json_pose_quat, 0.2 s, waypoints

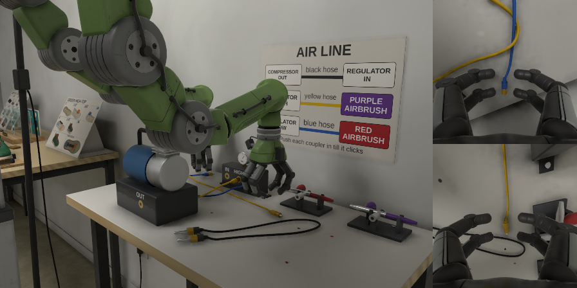R 519 -159 47, 0 0 -100, 98 -21 0, 40, tips 18 -28 131, 18 28 130, -18 28 131, -18 -28 131. L 617 207 21, -1 0 -100, 51 86 0, 28, tips 19 21 131, 18 -23 131, -18 -23 131, -18 23 131. Base. Camera -195 -702 362, 68 70 -20, 72 -70 0
{"right": {"position": [0.519, -0.159, 0.047], "rotation": [0.000, 0.778, 0.629, 0.001], "gripper": 0.040, "thumb": [0.018, -0.028, 0.131], "index": [0.018, 0.028, 0.130], "middle": [-0.018, 0.028, 0.131], "ring": [-0.018, -0.028, 0.131]}, "left": {"position": [0.617, 0.207, 0.021], "rotation": [0.004, -0.264, -0.964, 0.000], "gripper": 0.028, "thumb": [0.019, 0.021, 0.131], "index": [0.018, -0.023, 0.131], "middle": [-0.018, -0.023, 0.131], "ring": [-0.018, 0.023, 0.131]}, "base": [0.000, 0.000, 0.000]}

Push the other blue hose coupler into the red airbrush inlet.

{"right": {"gripper": 0.039, "thumb": [0.018, -0.027, 0.131]}, "left": {"position": [0.618, 0.207, 0.007], "rotation": [-0.001, -0.266, -0.964, -0.001], "gripper": 0.024, "index": [0.018, -0.020, 0.131], "middle": [-0.018, -0.020, 0.131], "ring": [-0.018, 0.020, 0.131]}}
